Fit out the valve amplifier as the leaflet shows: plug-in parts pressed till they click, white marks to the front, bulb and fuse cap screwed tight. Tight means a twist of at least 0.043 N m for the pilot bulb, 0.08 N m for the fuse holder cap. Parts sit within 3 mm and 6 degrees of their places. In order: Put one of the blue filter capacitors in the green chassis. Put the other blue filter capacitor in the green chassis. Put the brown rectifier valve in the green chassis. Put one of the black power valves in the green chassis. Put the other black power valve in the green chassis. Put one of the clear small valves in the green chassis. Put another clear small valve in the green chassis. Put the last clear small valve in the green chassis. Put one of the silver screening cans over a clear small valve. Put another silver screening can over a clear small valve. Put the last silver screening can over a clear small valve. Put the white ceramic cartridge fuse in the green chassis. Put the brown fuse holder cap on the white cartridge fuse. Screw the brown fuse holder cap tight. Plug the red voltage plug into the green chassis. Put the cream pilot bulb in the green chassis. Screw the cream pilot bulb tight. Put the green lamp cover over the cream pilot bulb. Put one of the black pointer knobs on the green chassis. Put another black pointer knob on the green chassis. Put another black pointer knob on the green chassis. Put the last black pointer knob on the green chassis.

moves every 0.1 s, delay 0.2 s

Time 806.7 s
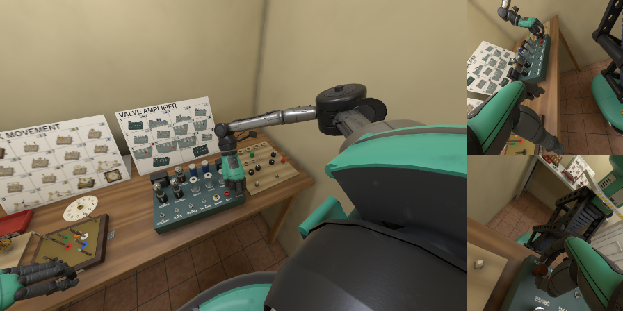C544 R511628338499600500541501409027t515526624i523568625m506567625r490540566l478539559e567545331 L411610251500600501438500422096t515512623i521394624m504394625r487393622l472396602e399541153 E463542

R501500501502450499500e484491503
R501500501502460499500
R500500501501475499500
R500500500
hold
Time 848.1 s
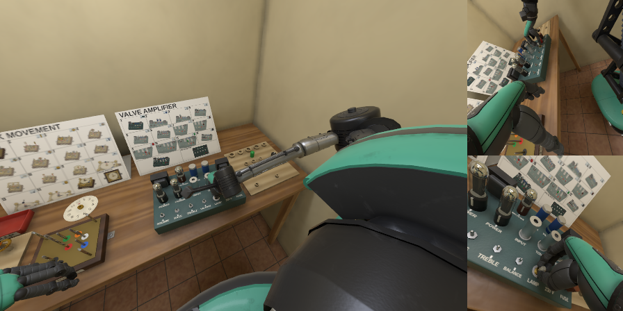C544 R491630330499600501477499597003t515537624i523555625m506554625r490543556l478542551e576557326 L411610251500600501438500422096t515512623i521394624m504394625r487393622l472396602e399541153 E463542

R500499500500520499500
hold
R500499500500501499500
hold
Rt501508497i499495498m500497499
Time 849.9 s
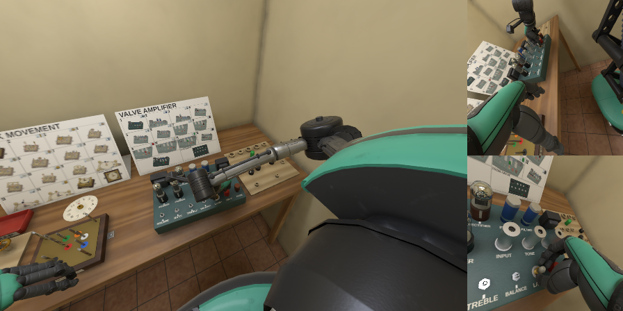C544 R491629330500600501527499596017t515531625i524562625m506563625r490541563l478540556e563563328 L411609251500600501438500422096t515512623i521394624m504394625r487393622l472396602e399541153 E463542

R501500500500451500500r500500502
R501499500500446500500r500500502e546474487
R501499500500445500500l501499501
R500499500500447501500
R501500499499450501500
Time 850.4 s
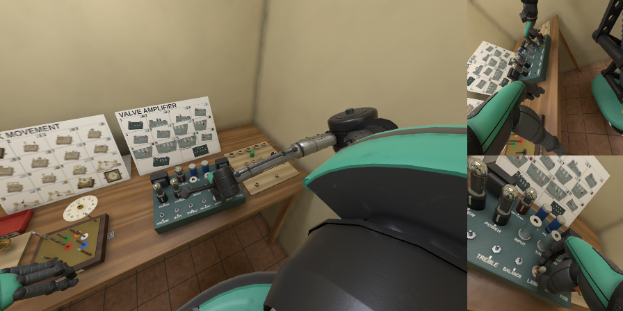C544 R491630331502600501459500591017t515531625i524563625m507562625r490540566l478540559e580554325 L411609251500600501438500422096t515512623i521394624m504394625r487393622l472396602e399541153 E463542

R500499500499456501500
R500499501500461501500e506488498
R500499502500465501500
R500499502500467501500
R500499501499468500500
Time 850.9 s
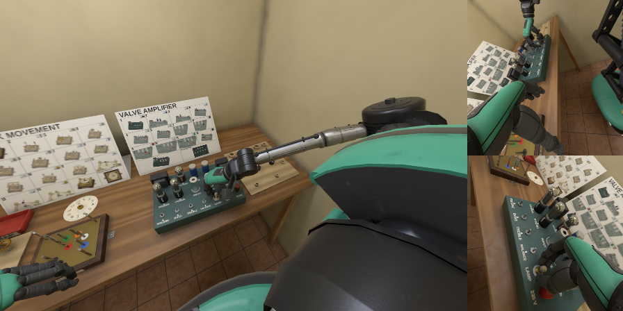C544 R491630330502600501405501530017t515531625i524563625m507562625r490540566l479539560e590547320 L411610251500600501438500422096t515512623i521394624m504394625r487393622l472396602e399541153 E463542

R499499501499466500500
R499500500500464500500
R499500500500459500500
R500499500499452500500e471503515
R499499500499447500500
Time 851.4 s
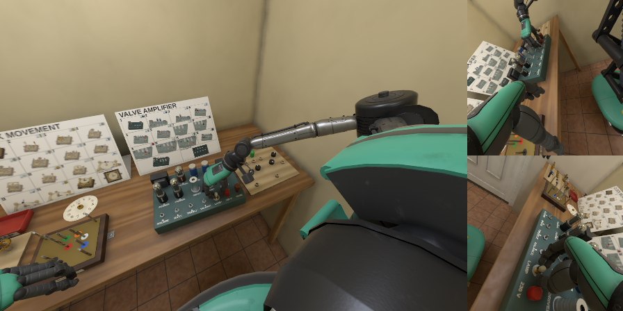C544 R491630331501600502405502470017t515531625i524563625m507562625r490540566l479539560e586545323 L411610251500600501438500422096t515512623i521394624m504394625r487393622l472396602e399541153 E463542

R499499500500445500500
R499500499500444499500e454506514
R500500500500444499500
R500500500500444499500e451501509
R500500500501444499500
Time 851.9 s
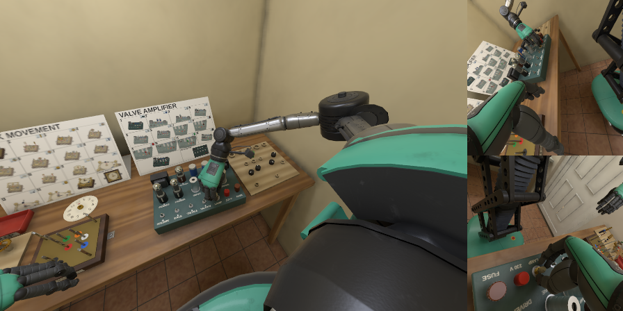C544 R491630331500600501466501406017t515531625i524563625m507562625r490540566l479539560e567548330 L411610251500600501438500422096t515512623i521394624m504394625r487393622l472396602e399541153 E463542

R500500501501444499500e457496503
R500500501501444498500e459491501
R500500501502444498500
R500499500502444499500
R500499500501449499500e482491499
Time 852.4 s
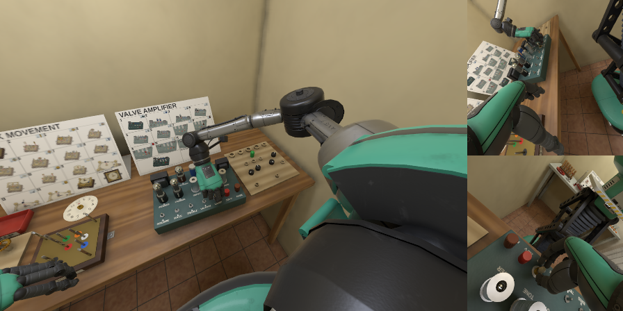C544 R491630331499600500561500421017t515531625i524563625m507562625r490540566l479539560e545547333 L411610251500600501438500422096t515512623i521394624m504394625r487393622l472396602e399541153 E463542

R501500501501458499500
R501500501501471499500
R500499500501486500500
hold
hold
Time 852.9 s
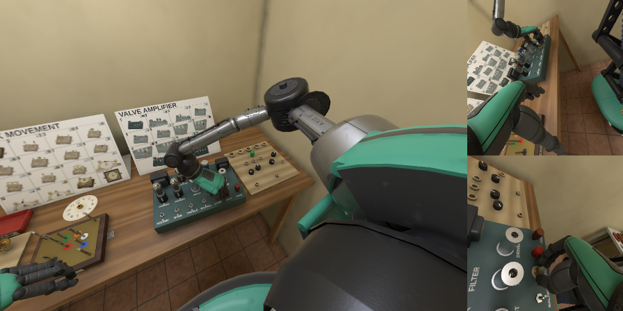C544 R491629331500600500599500489017t515531625i524563625m507562625r490540566l479539560e537543333 L411609251500600501438500422096t515512623i521394624m504394625r487393622l472396602e399541153 E463542

hold
Rt500506500i500495500m500495500
hold
Rt500506500i500494500m500495500
Rt500501500i500494500m500495500
Ri500494500m500495500
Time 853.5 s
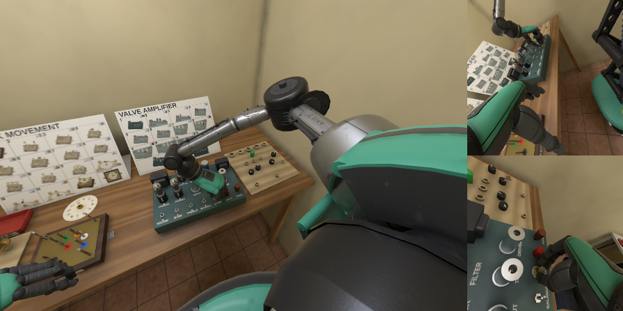C544 R490629331500600501600500492010t515534625i524559626m507559625r490540566l479539560e537543333 L411609251500600501438500422096t515512623i521394624m504394625r487393622l472396602e399541153 E463542

Rt500504499i500498499m500499499
Rt501510497i499498498m499498498r500500499l500500499
Rt501516495i498496498m499496497r500500497l500500497
Rt502517494i498494498m499494497l501500497
Rr500500497
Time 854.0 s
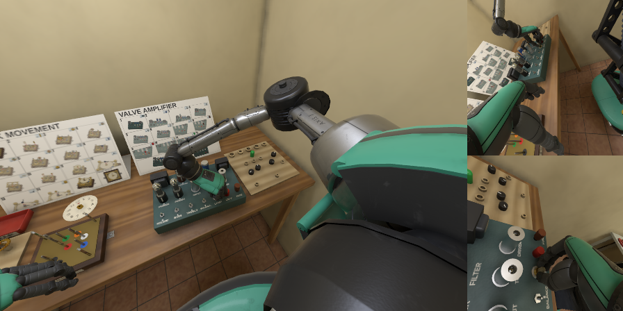C544 R490629331500600501600500492005t515535625i524555625m506556625r490540566l479539559e537543333 L411609251500600501438500422096t515512623i521394624m504394625r487393622l472396602e399541153 E463542

R501500500500506500500i499493497m500494497r500500497l501501497
R501500500500517500500
R501500500500531500500t501514495r500500497l500500498
R501500500500544500500r500500497l500500498e510506501
R501500500500553500500
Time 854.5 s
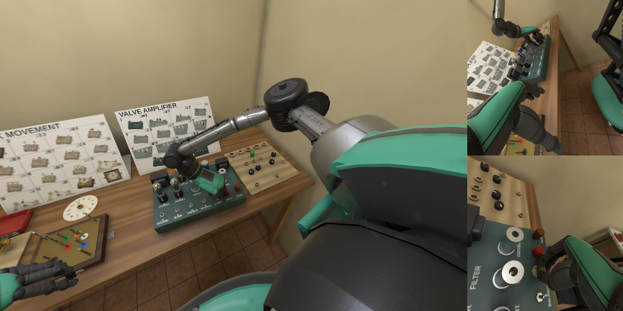C544 R490629331500600501598500482003t515537624i524555625m506555625r490540561l479540555e537544333 L411609251500600501438500422096t515512623i521394624m504394625r487393622l472396602e399541153 E463542

R501499500500556501500t502515495r500501497l500501498
R502500500500556501500e533504500
R502500500499556501500
R501500500499557501500r499501499l500501499
R501500499500557501500e546499495
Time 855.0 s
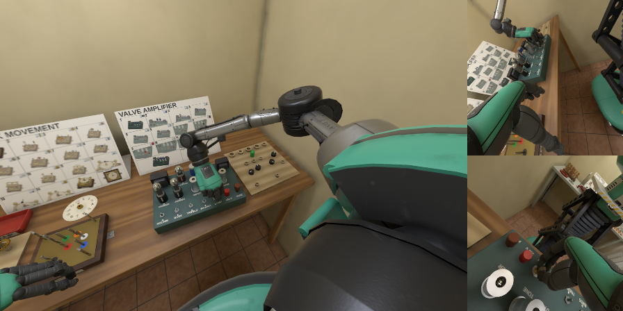C544 R491630331501600502548501412003t514537624i524555625m506555624r490541557l479540552e548548333 L411609251500600501438500422096t515512623i521394624m504394625r487393622l472396602e399541153 E463542

R501500499500557501500
R501500499500557501500r500502499
R501500499499556501500e547493485
R501500499500555501500
R501500499500551501500
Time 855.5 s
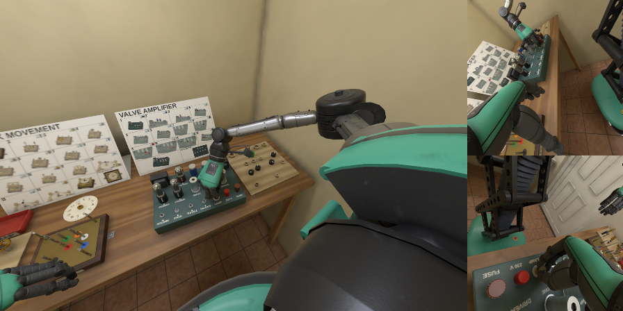C544 R491630331501600502451502413003t514537624i524555625m506555624r490542556l478541551e570547330 L411610251500600501438500422096t515512623i521394624m504394625r487393622l472396602e399541153 E463542

R501500500500545501500
R500500500500539501500
R500500499500535501500
R500500499500533501500t503513495i498492497
R500500499500532501500
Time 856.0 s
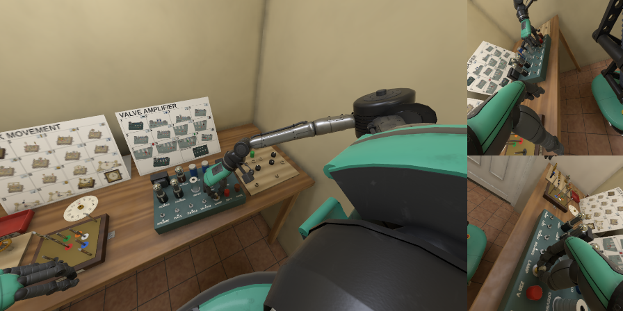C543 R491631331502600501402502481002t515538624i524555625m506555625r490543556l478541551e586544323 L411610251500600501438500422096t515512623i521394624m504394625r487393622l472396602e399541153 E463542

R499500499500533500500
R499500500500535500500
R499500500500540500500
R499500500501546501500
R499500500501552501500e473515514
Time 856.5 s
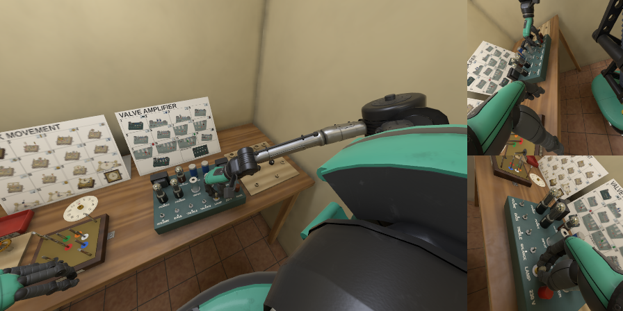C544 R491631331501600501408501539002t515538624i524555625m506555625r490543556l478541551e590546320 L411610251500600501438500422096t515512623i521394624m504394625r487393622l472396602e399541153 E463542

R499500501500555500500
R499500501500556500500
R499499501500555499500e450522514
R499499501500548499500
R500499501500537499500
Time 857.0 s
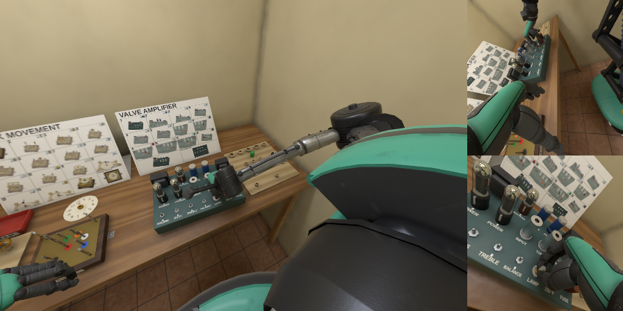C544 R491630331499600501474499597003t515537624i524554625m506555624r490543556l478541551e576554327 L411610251500600501438500422096t515512623i521394624m504394625r487393622l472396602e399541153 E463542

R500499500500522499500
hold
hold
hold
Rt502508498i499496499m500498499
